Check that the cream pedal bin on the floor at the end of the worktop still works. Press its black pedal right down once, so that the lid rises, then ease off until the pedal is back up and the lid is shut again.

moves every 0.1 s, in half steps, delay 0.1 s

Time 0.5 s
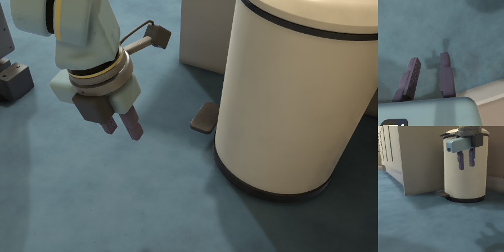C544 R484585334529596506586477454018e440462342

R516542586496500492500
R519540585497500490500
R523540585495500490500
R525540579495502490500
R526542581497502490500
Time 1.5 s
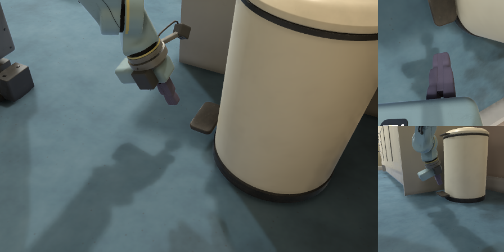C544 R500608380544590499580460456000e443498344

R542542574494502492500
R537536564496502492500
R528526548498500493500e515542541
R518516528e507528524
R507506511e500512506
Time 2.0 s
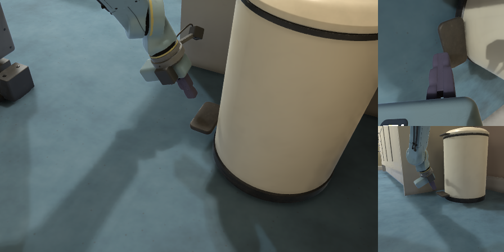C544 R508617395550587496577454456000e448510356

hold
hold
R503500499
R513502488
R525502477
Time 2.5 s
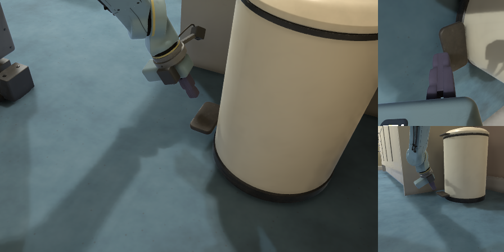C544 R510617394550587496577454456000e449511357

R529504472
R529510472
R523516478
R513522488
R505524493
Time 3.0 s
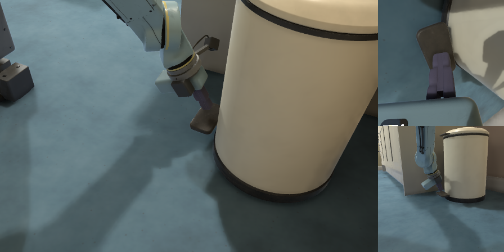C544 R516620388550587496577454456000e450512359

R499524497
R498522499
R498528499
R498534499
R497538501
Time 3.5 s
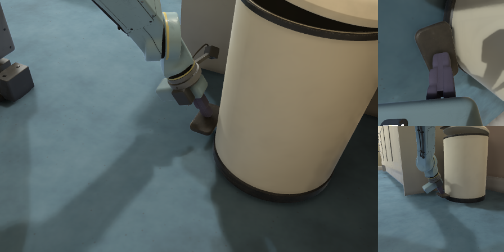C544 R516625387550586496577453456000e449517362

R496538501
R496536501
R493532502499500502500
R491528501
hold
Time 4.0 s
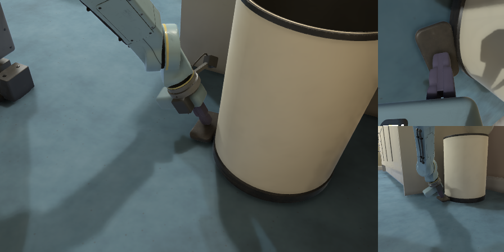C544 R516630387551586495576452457000e448521364

R489516502
hold
hold
R493510502
R496504501
R497498501
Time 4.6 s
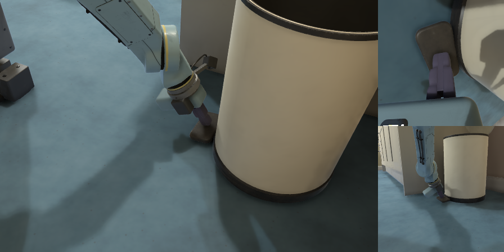C544 R516630387551586495576452457000e448521364

R497492501
R498488499
R501484498
R502484501
R500486500
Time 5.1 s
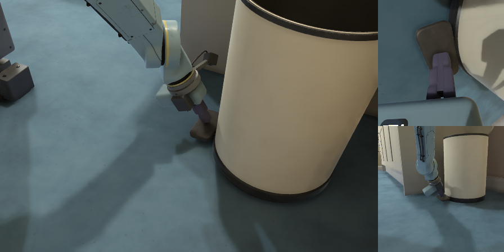C544 R516627387550587495577453456000e449517363

R500486500
R501486498
R502486501
R500486500
R497480503e496488486
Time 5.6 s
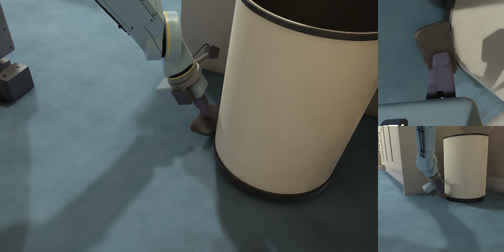C544 R516623387550587495577453456000e450514361

R490474503
R478464507
R464456511500500500540
R452444517500500500540
R443438518500500500540
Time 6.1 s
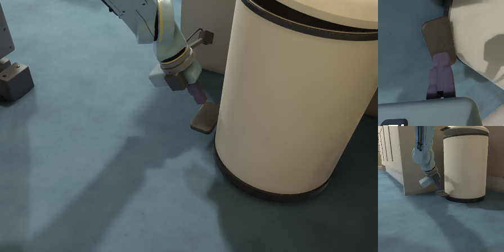C544 R511615389550587495577453456000e448508355

R441440517500500500540
R445446517500500500540
R457458514500500500540
R469470510e491484484
R485486505
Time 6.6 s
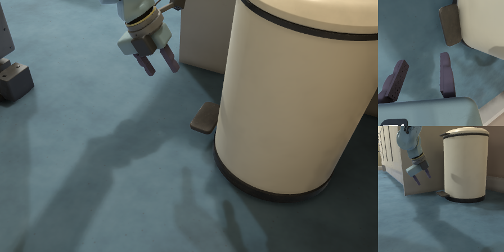C544 R496598394550587495577453456067e444495345

R496498501
R500500500
hold
hold
hold
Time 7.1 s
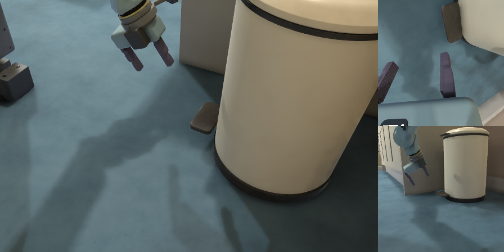C544 R494597394550587495577453456072e444495345

hold
hold
hold
hold
hold
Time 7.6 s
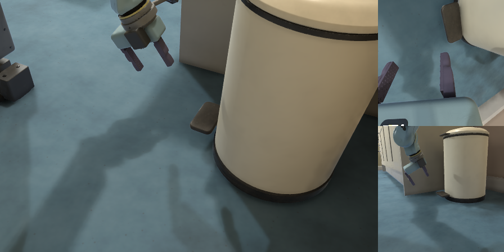C544 R494597394550587495577453456072e444495345

done
